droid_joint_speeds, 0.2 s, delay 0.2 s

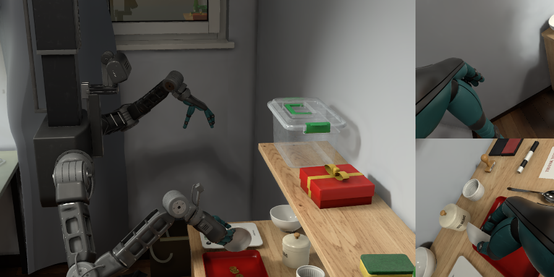R joints 4 38 12 127 -141 79 -71, 543 -340 151, 61 65 -44, 46 -75 -48, 0, tips 15 39 123, 21 54 124, 4 52 124, -12 54 120. L joints 62 64 -29 116 68 -99 36, 509 336 289, 0 0 -100, -100 0 0, 96, tips 15 12 123, 21 -106 124, 4 -106 125, -13 -107 122. Torso joints 246. Base. Camera 287 -1911 1027, 11 94 -33, 99 -12 0

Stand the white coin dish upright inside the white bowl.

[0.53, 0.13, -0.57, -0.22, -0.09, -0.07, -0.42, 1.00, 0.000, 0.000, 0.000, 0.000, 0.000, 0.000, 0.000, 0.000, 0.000, 0.000, 0.000, 0.000, 0.01, 0.00, 0.00, 0.00, 0.00, -0.01, 0.00, 0.00, 0.000, 0.000, 0.000, 0.000, 0.000, 0.000, 0.000, 0.000, 0.000, 0.000, 0.000, 0.000, -0.003, 0.000, 0.000, 0.00]
